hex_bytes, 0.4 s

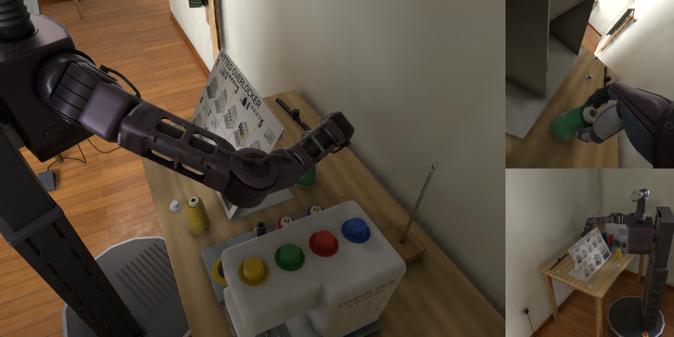R 137 677 695, 0 100 0, -23 0 97, 36, tips 12 14 104, 20 63 105, 5 63 105, -9 34 52, -17 33 47. Base. Camera 769, -2 72 70, 100 2 0

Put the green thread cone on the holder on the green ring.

7997A665980E80D958BCE8028277FC7FD7DF7FF8007E38048027FE7E57F98017E6800800800
